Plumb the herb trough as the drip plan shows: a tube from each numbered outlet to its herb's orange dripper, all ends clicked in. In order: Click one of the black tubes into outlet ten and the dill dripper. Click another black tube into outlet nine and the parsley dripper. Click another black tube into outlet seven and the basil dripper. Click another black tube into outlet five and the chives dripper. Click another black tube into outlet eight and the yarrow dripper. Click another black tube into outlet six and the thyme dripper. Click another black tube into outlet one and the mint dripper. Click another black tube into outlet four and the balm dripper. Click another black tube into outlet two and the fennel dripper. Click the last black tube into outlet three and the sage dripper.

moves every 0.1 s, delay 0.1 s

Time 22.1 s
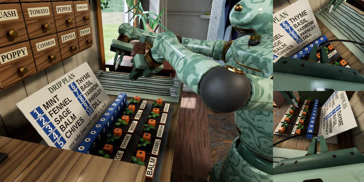C525 R477570476480561424404471502012e557556529 L497570430446570548582529549012e545536333

hold
hold
hold
hold
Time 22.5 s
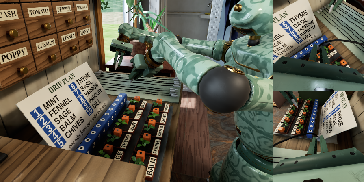C525 R477571476480561424404471502012e557556528 L496571430446570548582529549012e544536333

hold
R504502491501500498500 L502503494501500498500
R507507481502500495500 L504507488502500496500
R510514470505500489500 L506514481506501491500
R513519465507500484500 L507521477509502486500
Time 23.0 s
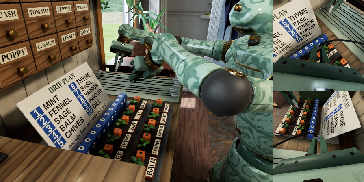C525 R478572473482563424403475502012e556556528 L497572428448570549583526550012e545538330

R512523468507500483500 L506527479509502485500
R509524476506500485500 L505528484508501487500
R506520487504500491500 L504522492505501492500
R503514494 L502515496
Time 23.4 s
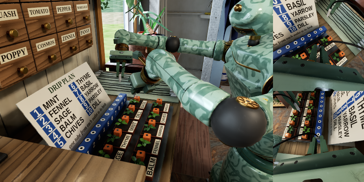C525 R482582460498572431400497501012e551556519 L499583419464573558587503550012e549549321

R502507499 L501508499
R501503500
L501500500
hold
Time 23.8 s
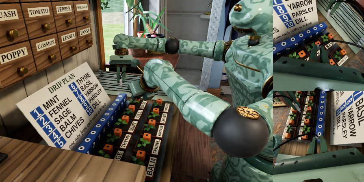C525 R483586458500573432400500501012e551558518 L500587418466573560587500549012e549552319

hold
hold
hold
hold
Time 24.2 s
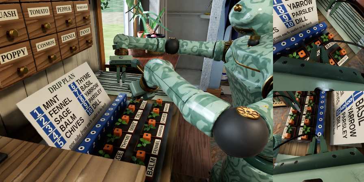C525 R483586458500573432400500501012e551558518 L500587418466573560587500549012e549552319

R501501495 L498501504
R500503490 L496504510
R500506485 L493507514
R500508482 L492509516
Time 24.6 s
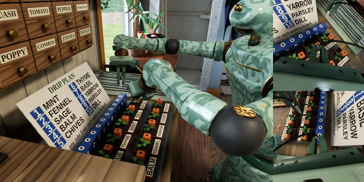C525 R483587456500573432400500500012e551558517 L499588420466573560587500549012e548552321

R501510484 L494510514
R501511490 L496510509
R501509495 L498509504
R501507498 L500508502
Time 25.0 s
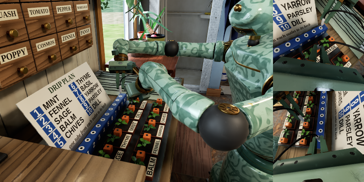C525 R482591450500573432400500501012e549561514 L496593426466573560587500549012e544554326

hold
L501501500
hold
hold
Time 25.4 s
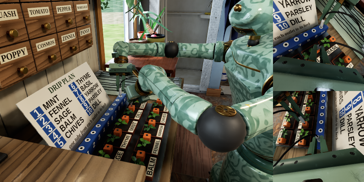C525 R482593450500573432400500501012e549562514 L496595427466573560587500549012e544555327

hold
hold
R501500501
hold
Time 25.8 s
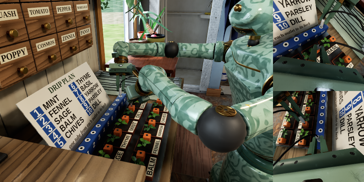C525 R482593450500573432400500501012e549562514 L496595426466573560587500549012e544555327

hold
hold
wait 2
R500500499 L500500499
R500502499 L500502499
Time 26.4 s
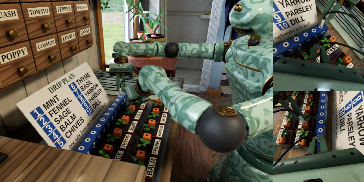C525 R482593450500573432400500501012e549562514 L496595426466573560587500549012e544555327

R501504499 L501504500
R501505500 L501505500
R501506499 L501506500
R501508499 L500507500
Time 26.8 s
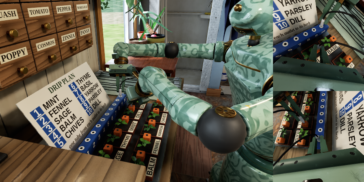C525 R482594450499573432400499501012e550563514 L496596426466573560587500549011e544556327

R501508499 L500508500499499499500
R501509499 L500508500
R501511499 L500510500499500499500
R501513499 L500512500e499501501
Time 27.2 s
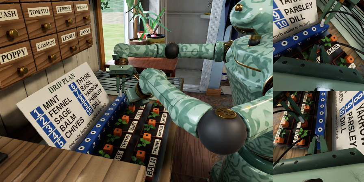C525 R482595450499572431400499501012e550564514 L496598426466572560587500550011e544557327

R501515499 L500514500
R501513500 L500512500
R501514500
hold
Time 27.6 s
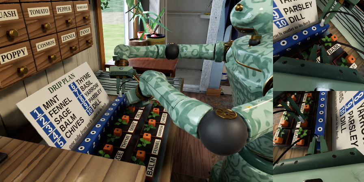C525 R482597450498572430400498501012e550565514 L496599426465572560587501549011e544557326

hold
hold
R501507499 L500507499
R501502499 L500502499
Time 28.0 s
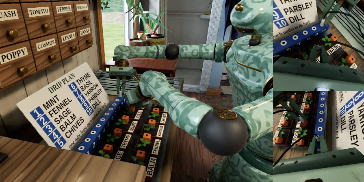C525 R482597450498571430400499501012e550565514 L496599426465571561587501549012e544558326

R501499499 L500499499
R501497500 L500498500
L500497500
hold
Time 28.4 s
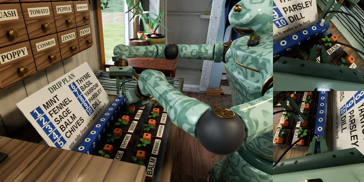C525 R482597450500573432400500501012e549564514 L496599426467573559587500549012e544557327

hold
R501499500 L501499500
hold
hold
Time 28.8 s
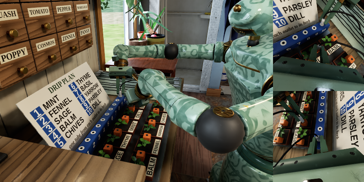C525 R482597450500573432400500501012e550564514 L496599426467574559587500549012e544556327

hold
R501499500500500500510 L501499500500500500510
R501499500500500500509
R501499500
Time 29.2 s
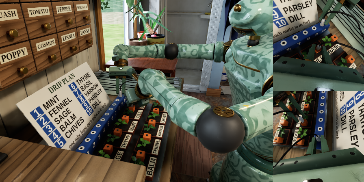C525 R482597450500573432400500501022e550564514 L496599427467574559587500549022e544556327

hold
R501497501 L501497498
R501488504 L503488496
R500476509 L505476493
R500466515 L508466490
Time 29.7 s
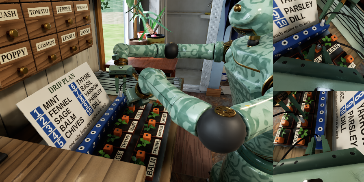C525 R482595450500573432400500501021e550563514 L496597426467573559587500549022e544555326

R500460521 L511460490499500499500
R499459528 L513459492497498496500
R499463532 L513462495496497494500
R499472532 L512472499496497494500
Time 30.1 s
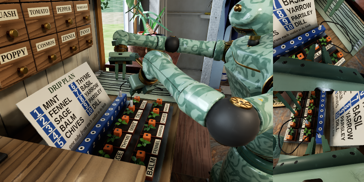C525 R482577461499573432400500501021e551551517 L500579421468576556586498551022e547545324

R498482528 L510482502497498495500
R498491521 L507490503498499497500
R499495514 L504494502499499498500
hold
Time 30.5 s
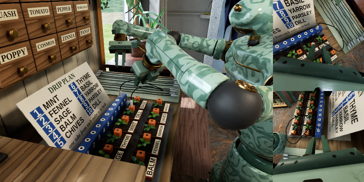C525 R481571471499573432400500501021e552548517 L504572422471580553584495554022e547541326

hold
R501500500
hold
hold
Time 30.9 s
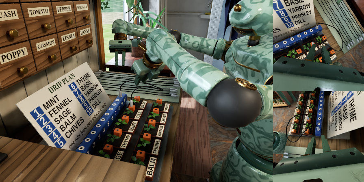C525 R481570472500573432400500501021e552547517 L504572422471580552584495554022e547540326

B501499500
B503499499
B504498498
B506497497
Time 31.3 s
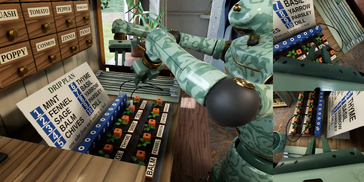C525 R481570473499573432400500501021e551547518 L503572423471580552584495554022e546540327

B507497497
B508496497
B510495496
B511495495
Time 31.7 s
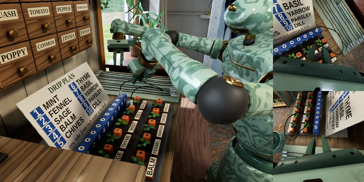C525 R478570476499573432400500502021e549547520 L500572426472580553584495553022e543540329

B512495495
B513494495
B514493495
B515493494
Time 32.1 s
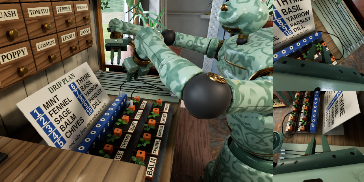C525 R474570482498573432400500503021e546547525 L495572431472580553585495552022e537540334

B515493494
B515493494
B515493494
B515493494
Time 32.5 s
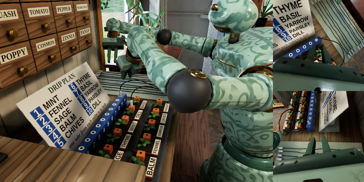C525 R468570490496573432400500505021e541547531 L489572438473580554586495550022e527540341

B515493494
B514494494
B513494494
B513494494
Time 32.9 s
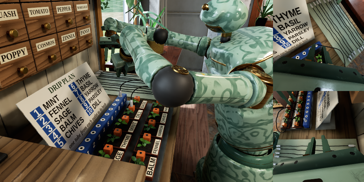C525 R464570496495573432400500507021e538547535 L484572444474580554587495549022e522540345

B512494495
B511495496
B510496496
B509496496
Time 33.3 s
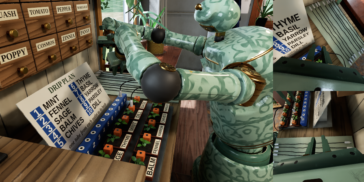C525 R460570501494573432400500508021e534547541 L479572449475580554588495548022e514540351

B507496497
B506497498
B504498498
hold
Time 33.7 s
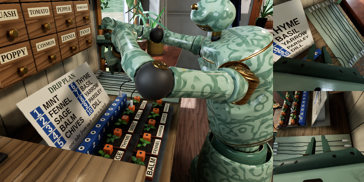C525 R458570504494573432400500509021e532547543 L477572452476580555588495547022e511540353

hold
hold
hold
hold
hold
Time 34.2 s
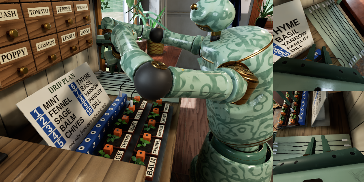C525 R459570505494573432400500509021e532547543 L477572453476580555588495547022e511540353

R501500500 L503499500
R502504500501499501500 L513500503499499499500
R504509499503498502500 L526500508498499497500
R505514499506495504500 L542501513496498495500
R504518500509492507500 L553502515494496493500
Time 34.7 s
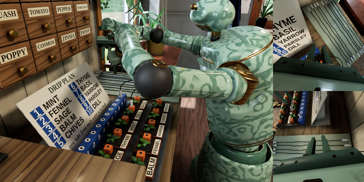C525 R459573504494575434400498507021e533549545 L484572455477582553587493548022e511538356

R501521500513490510500 L560504517492495490500
R498522500517487512500 L562505518490494487500
R494521500520484515500 L561507518488492485500
R489519501523482517500 L559508518486491483500
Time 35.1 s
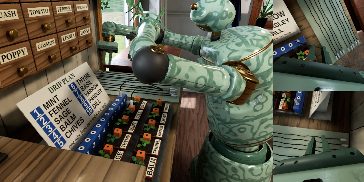C525 R459582504492586450402484488021e533549545 L509574461486591540581487557022e509530369

R486516502524481517500 L553510516485491482500
R483513501525481518500 L546511514485491481500
R481511501524481518500 L539511512485491480500
R479510501524481518500 L534511512485490480500
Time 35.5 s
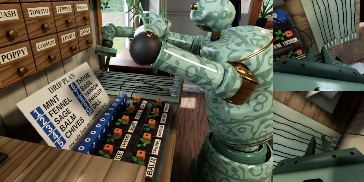C525 R452590505479595479416471454021e531546541 L530579467506598519568482571022e508529389

R478508502524481518500 L529512511486490481500
R476507501525481519500 L526514509486490481500
R475506501525481519500 L522516508485490481500
R473507501524481518500 L520517508484490480500
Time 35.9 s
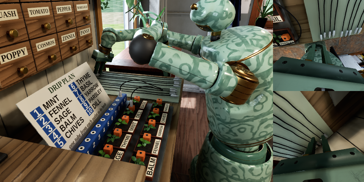C525 R444593506460592501438474426021e530546538 L541584471528596502554483583022e507533399

R471507501524481518500 L517520507484489479500
R469508501523482518500 L514523506484489479500
R470510502517486514500 L511527505484489480500
R472512503511491509500 L509528504486490482500
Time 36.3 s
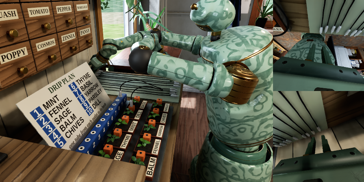C525 R431596507436575517466492406021e528548535 L548592474556582487535491593022e506546409

R479511503506496504500 L505524502491494488500
R487508502502499502500 L503518500496497495500
R494504502 L502510500
L501505500
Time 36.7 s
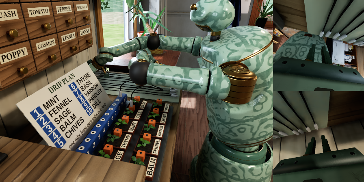C525 R422601508429568519475501403021e525554529 L551603475571568482525500597022e506557412

hold
hold
hold
R500501500 L497501500
R500503500 L493503501500501500500
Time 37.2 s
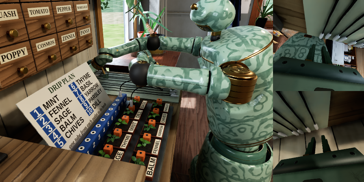C525 R421602509429568519474500403021e525555529 L551604475571568482525500597022e506558412

R500506500 L489506502
R501509500 L486509502500502500500
R501514500500499500500 L486514502500503500500
R501517500 L488516502500503500500
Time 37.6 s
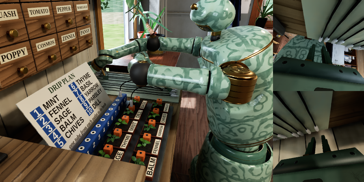C525 R421604509429568519474500403021e525556528 L546607475571568481526500596022e507558414

R501516501 L492516501
R501513500 L496514501
R501509500 L499510500
R500506500 L500506500
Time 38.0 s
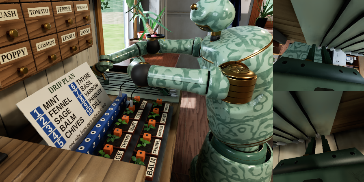C525 R421612509429568518475500403021e525561528 L542614476570568479529500596022e508561417

R500503499 L501503500
R501501499 L501501500
hold
hold
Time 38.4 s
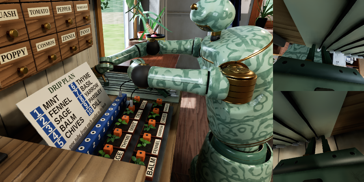C525 R421613509429568518475500403021e525561527 L542615476570568479529500596022e508562417

L500499500500501500479
hold
hold
hold
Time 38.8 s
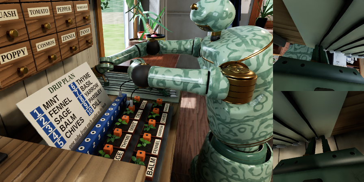C525 R421613509429568518475500403021e525561528 L542615476570568478530500595003e508562417

L501500499
L500500498500501500500
L500499497500503500500
L500499497
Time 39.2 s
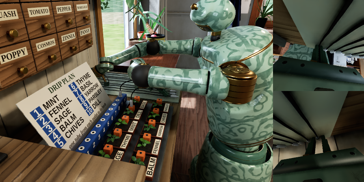C525 R421613509429568518475500403021e525561528 L542615476570568478530500595003e508562417

L500499498500502500500
hold
hold
L501500500
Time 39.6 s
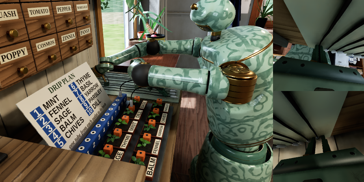C525 R421613509429568519475500403021e525561528 L542615475569568476533500594003e508561417

hold
L501500500500500501522
hold
L500499500500500500500
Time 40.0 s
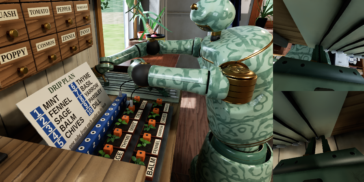C525 R421613509429568519475500403021e525561528 L542615475569568476533500594010e508561417

hold
hold
hold
L503499499500499500500
